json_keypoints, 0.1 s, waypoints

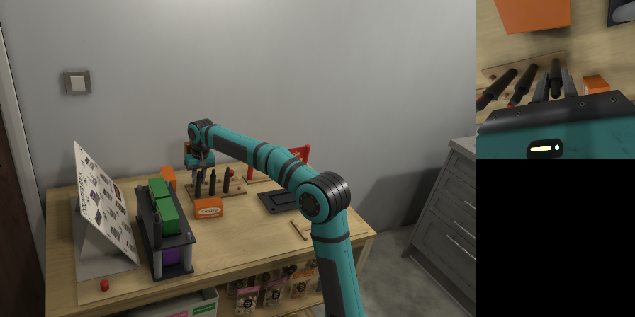R 787 355 98, -1 1 -100, -13 99 1, 24. Camera -411 613 985, 80 -28 -53, -26 -96 10
{"arm": {"points": [788.0, 354.8, 218.1, 790.1, 333.7, 97.9, 784.4, 377.3, 98.2]}}

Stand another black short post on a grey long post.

{"arm": {"points": [787.1, 356.4, 271.0, 789.7, 337.4, 151.1, 784.9, 374.9, 150.9]}}
